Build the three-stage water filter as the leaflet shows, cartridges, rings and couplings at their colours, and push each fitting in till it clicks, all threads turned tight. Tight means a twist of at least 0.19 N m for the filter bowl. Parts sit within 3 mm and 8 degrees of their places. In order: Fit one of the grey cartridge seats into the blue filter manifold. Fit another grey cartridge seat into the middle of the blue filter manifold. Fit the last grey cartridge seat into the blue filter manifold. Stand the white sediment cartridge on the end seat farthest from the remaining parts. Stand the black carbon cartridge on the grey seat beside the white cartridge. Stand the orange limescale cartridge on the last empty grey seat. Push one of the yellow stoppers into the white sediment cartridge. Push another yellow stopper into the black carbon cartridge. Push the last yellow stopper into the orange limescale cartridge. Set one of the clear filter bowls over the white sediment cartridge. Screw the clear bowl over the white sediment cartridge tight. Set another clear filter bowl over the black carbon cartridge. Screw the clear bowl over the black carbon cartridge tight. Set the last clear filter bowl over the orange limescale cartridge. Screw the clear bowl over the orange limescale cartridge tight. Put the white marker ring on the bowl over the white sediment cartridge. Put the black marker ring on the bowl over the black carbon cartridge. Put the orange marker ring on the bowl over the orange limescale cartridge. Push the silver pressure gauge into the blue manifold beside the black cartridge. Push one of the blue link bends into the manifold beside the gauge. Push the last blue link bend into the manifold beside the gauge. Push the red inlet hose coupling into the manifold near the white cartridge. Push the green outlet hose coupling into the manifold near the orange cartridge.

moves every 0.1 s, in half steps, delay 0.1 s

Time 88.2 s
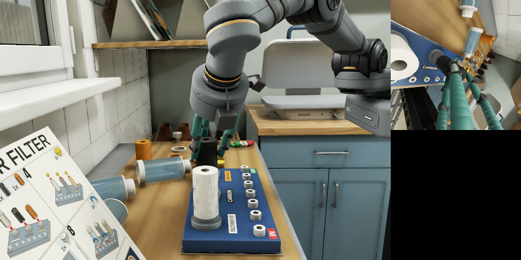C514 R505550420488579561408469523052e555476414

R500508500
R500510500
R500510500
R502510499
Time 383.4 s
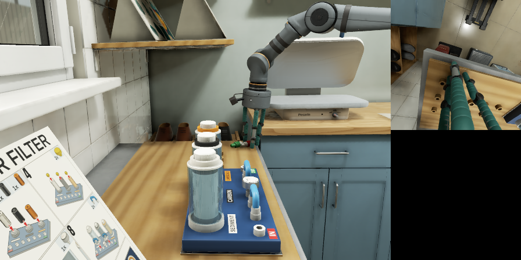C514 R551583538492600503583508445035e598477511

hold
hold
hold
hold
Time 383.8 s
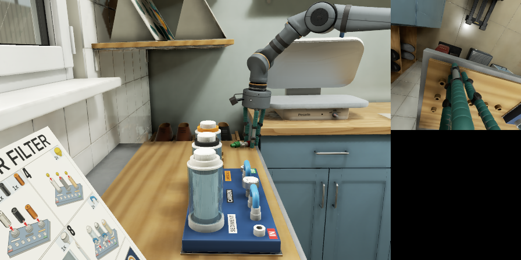C514 R551583538492600503583508445027e598477511

R498500501
hold
hold
hold
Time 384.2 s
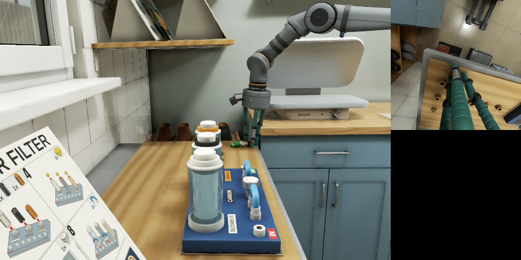C514 R550583538492600503583508445027e598477511

R499472491503496498500
R500442477507490496500
R499426442516474488500
R499428411526460477500
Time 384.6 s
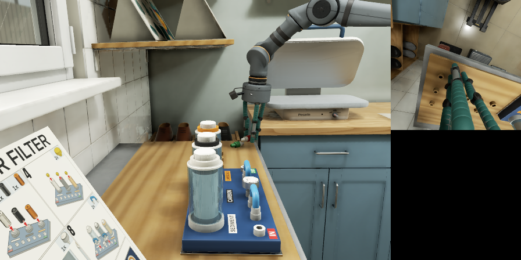C514 R550574533494600508588509454027e598468504

R495432395533452473500
R493434394534450472500
R491438393535448474500
R484442390538448477500
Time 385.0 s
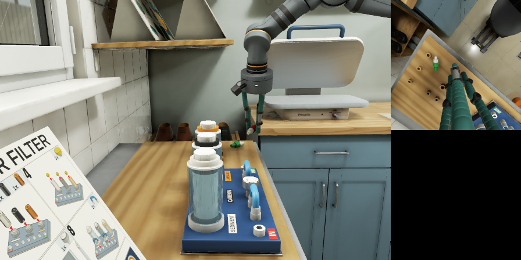C514 R549561513505596529599500485026e595461485

R480450388541446479500
R474456385543444483500
R468464383545442486500
R465470381548442490500
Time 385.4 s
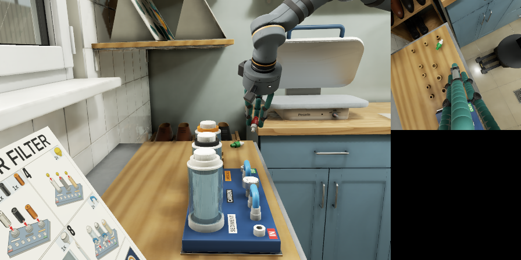C514 R543550486497580560594483528026e596461450

R463474382545444496500
R461474379540444504500
R463474379536446509500
R464476377532446511500
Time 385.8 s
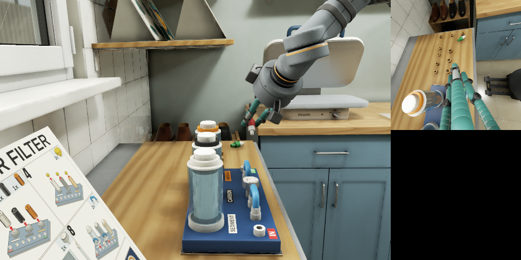C514 R536545464472561574579471554026e600465431

R465480378529448513500
R466484375527448514500
R470488375527448514500
R474494373527446517500
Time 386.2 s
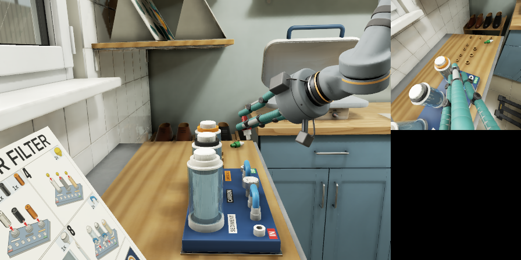C514 R528540434435539566554462575026e610471410

R482510375520448518500
R490526377515450517500
R496540378515448517500
R501548380513448518500
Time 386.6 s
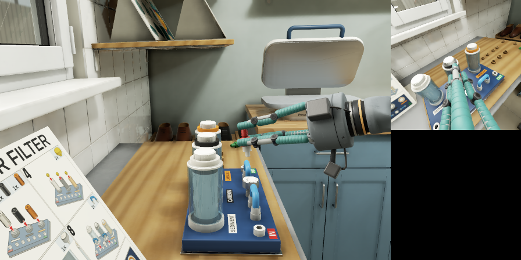C514 R525545406411521540528456585026e616481401

R504554385512448516500
R506560391514448515500e515584486
R506560414510458513500e511584498
R506554438507470507500
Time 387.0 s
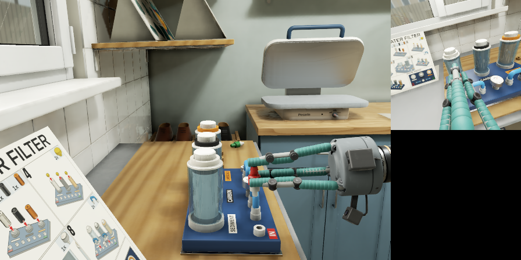C514 R527555385401509511505451587026e619494397

R499538472505484504500
R498526497
R498516504500498500500
R498508501
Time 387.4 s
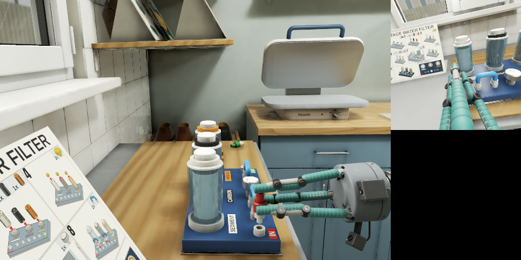C514 R527563379400506500497448586026e620506399

hold
R499502503
hold
hold
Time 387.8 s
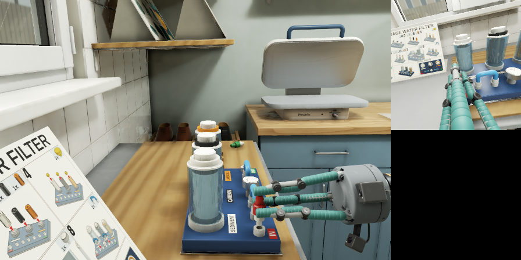C514 R527564379400506500497449586026e620508400

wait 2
R500502504499500498500
R500506504
R499508503
R500508500498500501500
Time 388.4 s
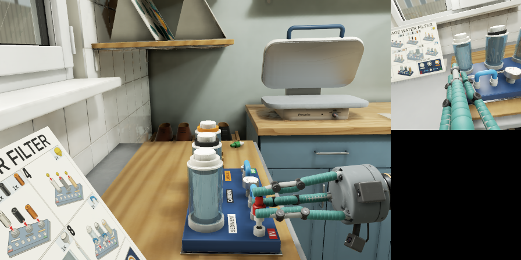C514 R527565380400507500497449586026e620507400

R502508499
R502510499
R500512500
R499514498
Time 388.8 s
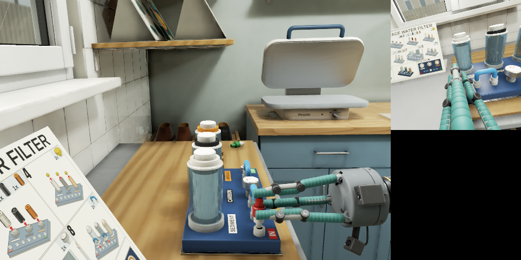C514 R527565380400505500498450587026e621510400

hold
R499502498
hold
R499502498500500500500
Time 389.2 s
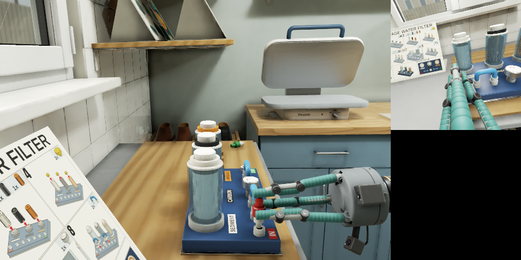C514 R527565380400506500497450586026e620509400

hold
hold
hold
R500504500501500497500
